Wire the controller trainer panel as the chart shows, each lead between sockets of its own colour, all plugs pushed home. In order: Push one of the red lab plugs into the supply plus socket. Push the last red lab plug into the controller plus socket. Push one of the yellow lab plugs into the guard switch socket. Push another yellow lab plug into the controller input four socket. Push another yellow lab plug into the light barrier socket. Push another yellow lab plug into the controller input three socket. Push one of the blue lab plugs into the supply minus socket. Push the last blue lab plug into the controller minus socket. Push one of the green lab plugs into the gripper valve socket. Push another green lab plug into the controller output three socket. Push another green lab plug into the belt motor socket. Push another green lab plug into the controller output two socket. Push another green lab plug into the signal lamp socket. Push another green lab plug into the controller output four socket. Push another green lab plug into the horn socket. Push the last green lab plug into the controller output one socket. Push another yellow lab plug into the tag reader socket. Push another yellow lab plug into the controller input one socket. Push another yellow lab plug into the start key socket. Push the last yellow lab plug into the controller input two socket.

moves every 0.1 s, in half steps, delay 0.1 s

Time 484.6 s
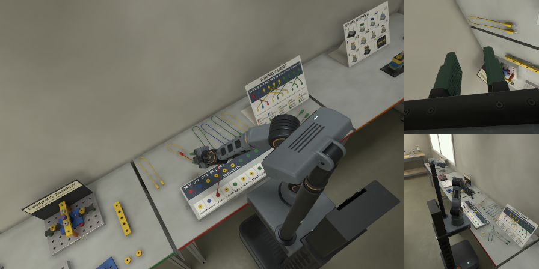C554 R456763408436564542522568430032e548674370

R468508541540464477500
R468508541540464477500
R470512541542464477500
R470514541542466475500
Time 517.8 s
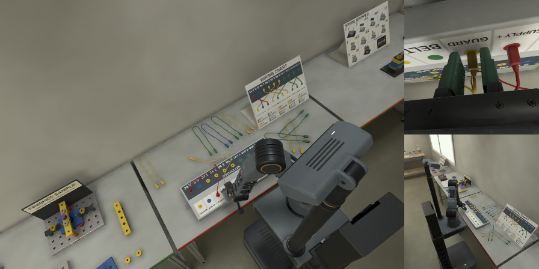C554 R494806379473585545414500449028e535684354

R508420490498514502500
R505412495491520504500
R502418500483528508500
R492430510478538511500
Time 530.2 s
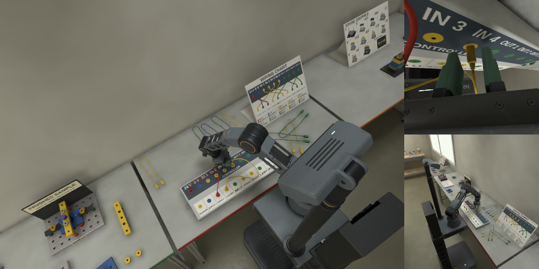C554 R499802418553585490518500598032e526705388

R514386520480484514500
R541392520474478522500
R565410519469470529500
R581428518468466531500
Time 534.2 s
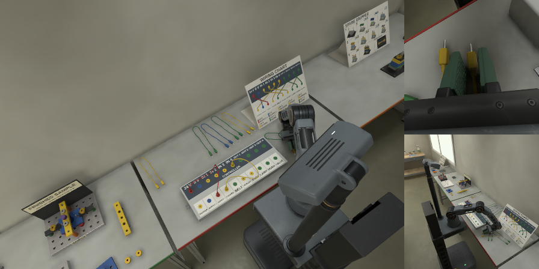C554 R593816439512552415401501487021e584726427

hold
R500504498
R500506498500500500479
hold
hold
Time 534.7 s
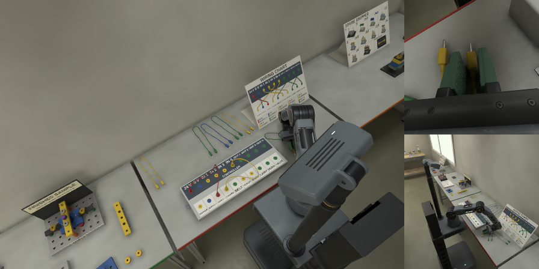C554 R593817439512552415401501487021e584726427

hold
hold
hold
hold
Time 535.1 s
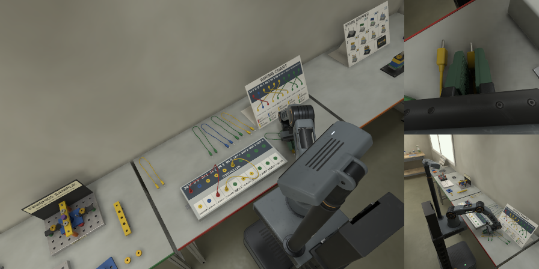C554 R592817439512551415401500487012e584726427

hold
R503474504
R504442507502498498500
R503406514507498494500
R502386518511498492500
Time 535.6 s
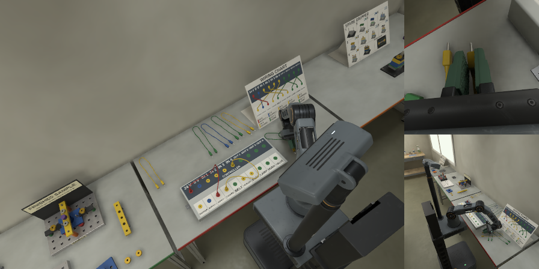C554 R593811439512552415401501486012e584722426

R502376520516496487500
R502374520521496481500
R502376522528494476500
R503376524535494470500
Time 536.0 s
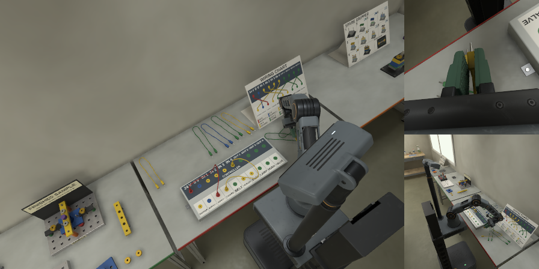C554 R593786443519560422402512485012e582703417

R501378526543496469500
R501382526548498468500
R499386527551498469500
R500390529553498471500
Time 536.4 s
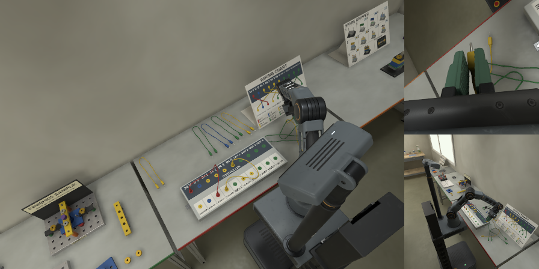C554 R594761448536574443408537490012e579686401

R501394533556500472500
R501396533558502474500
R499394535559504478500
R499392535559504480500
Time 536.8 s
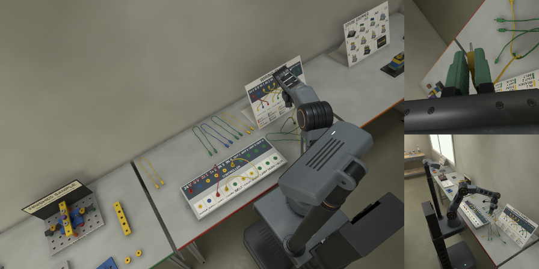C554 R594738454552581475417556509012e577677386

R499388535560504484500
R497386533560506486500
R496382529561506488500
R495380527563506489500
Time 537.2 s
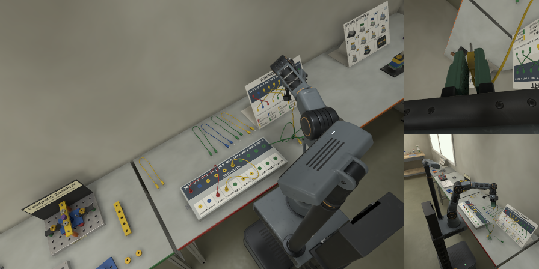C554 R594715461562578507426556537012e577672375

R494376522564506493500
R495374517562504495500
R495370513563504497500
R496370509563504497500
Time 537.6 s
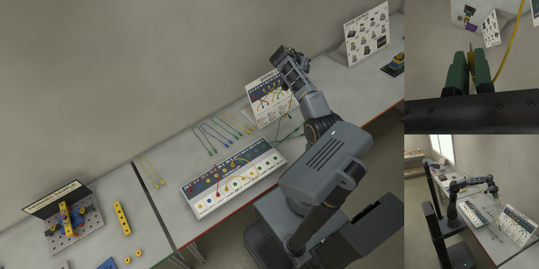C554 R593689466567564537431537562012e578670366

R494370501561504500500
R495378495555502501500
R496404493543502501500
R497436495531500502500
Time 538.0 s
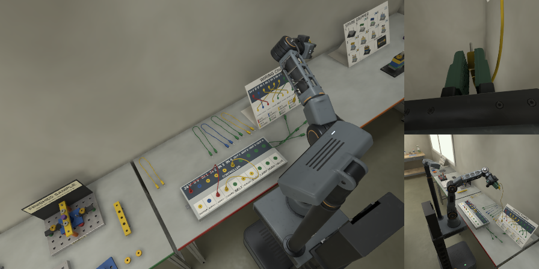C554 R592662466569543558433507574012e579669361

R498470498
hold
R500500502500500500500
hold
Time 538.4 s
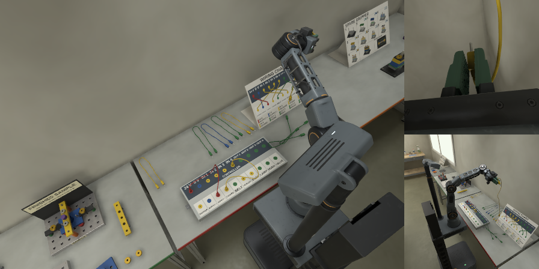C554 R591653465568535564433496574012e579669359

hold
hold
hold
hold
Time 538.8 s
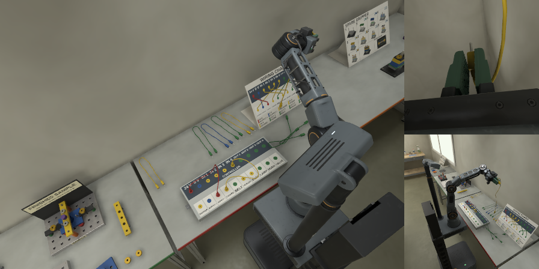C554 R591653465568535564433496574012e579669359

hold
hold
hold
hold
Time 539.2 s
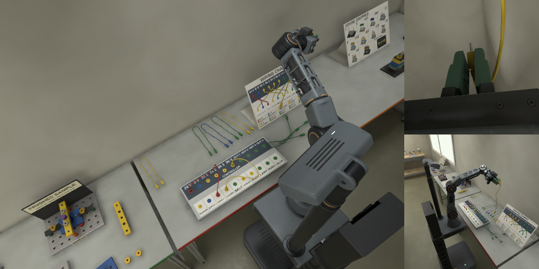C554 R591653465568535564433496574012e579669359

hold
hold
hold
hold
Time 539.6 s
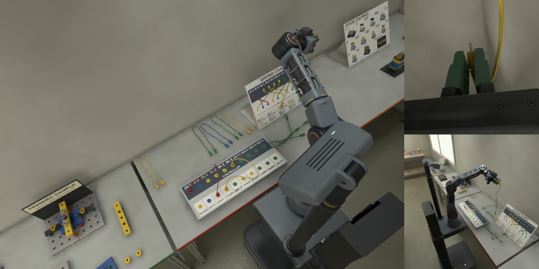C554 R591654465568535564433496574012e579669359

hold
hold
hold
hold
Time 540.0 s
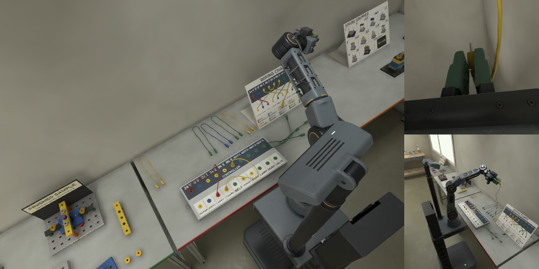C554 R591654465568535564433496574012e579669359

hold
hold
hold
hold
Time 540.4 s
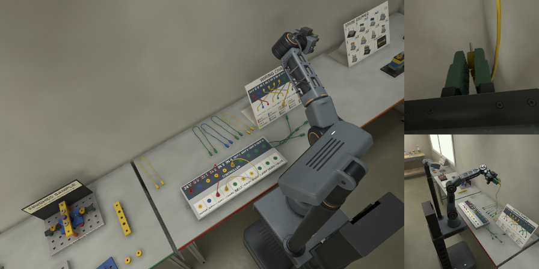C554 R591654465568535564433496574012e579669359

hold
hold
hold
hold
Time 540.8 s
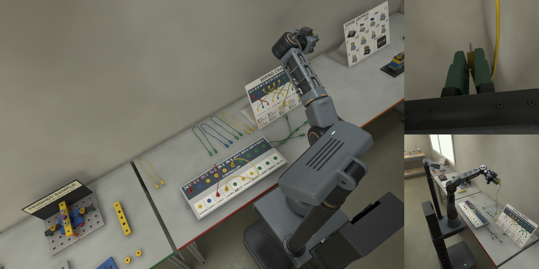C554 R591654465568535564433496574012e579669359

hold
hold
hold
hold
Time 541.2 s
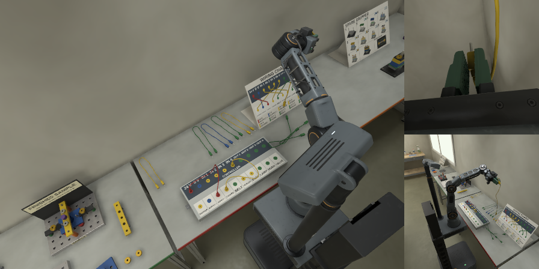C554 R591654465568535564433496574012e579669359

hold
hold
hold
hold
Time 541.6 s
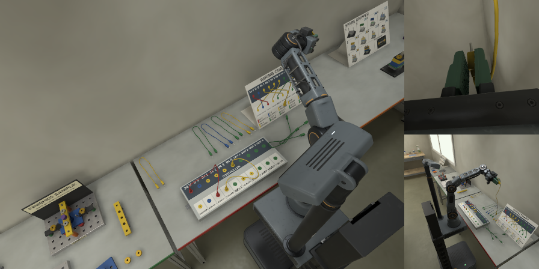C554 R591654465568535564433496574012e579669359

hold
hold
hold
hold
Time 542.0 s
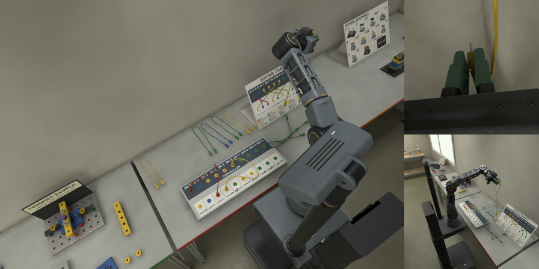C554 R591654465568535564433496574012e579669359

hold
hold
hold
hold
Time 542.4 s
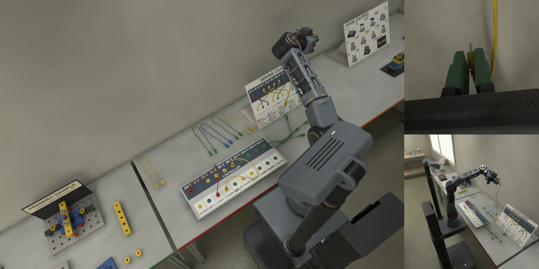C554 R591654465568535564433496574012e579669359

hold
hold
hold
hold
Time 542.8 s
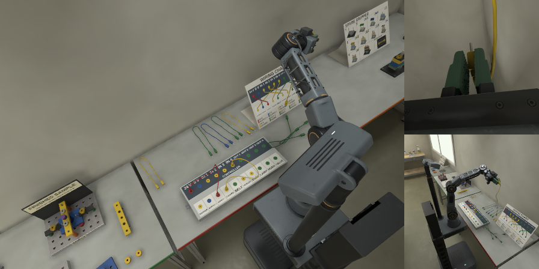C554 R591654465568535564433496574012e579669359

hold
hold
hold
hold
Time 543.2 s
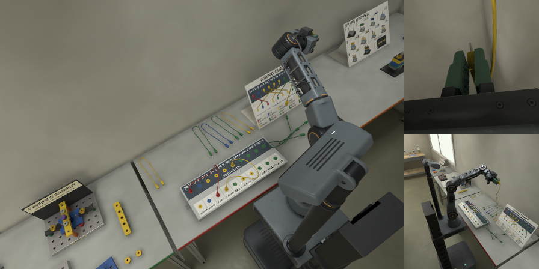C554 R591654465568535564433496574012e579669359

hold
hold
hold
hold
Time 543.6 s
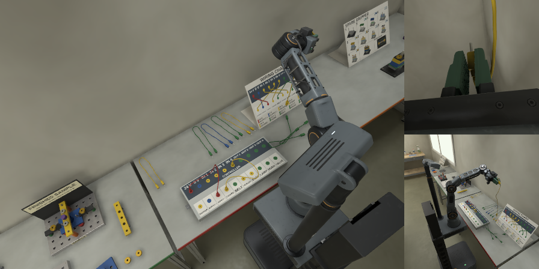C554 R591654465568535564433496574012e579669359

hold
hold
R496500499
R490500500500498500500
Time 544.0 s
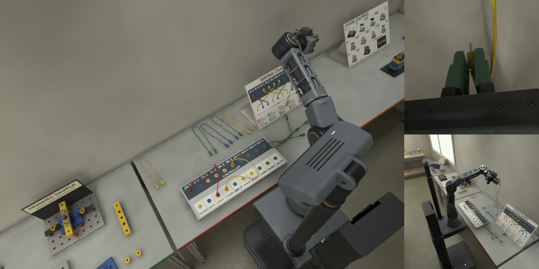C554 R591654465568535564433496574012e579669359

R480500500500494500500
R469500500500492500500
R457500501505488503500
R447500501507482507500
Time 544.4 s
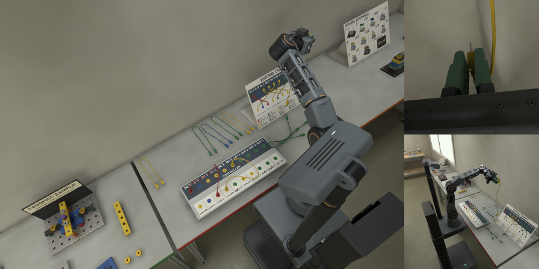C554 R586654465566535567430496571012e579669359

R437498501510478508500
R425498501510476510500
R411498502511472512500
R400498502511468516500
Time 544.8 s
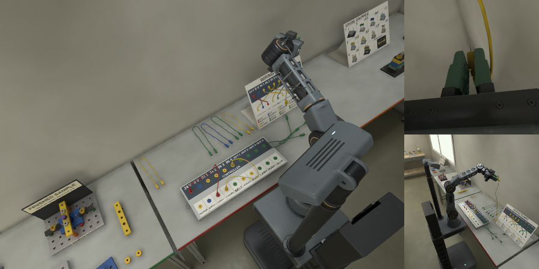C554 R572653466552534578420486559012e579669356

R390498500512466518500
R380498500512464518500
R365498501510464520500
R359496498511462522500
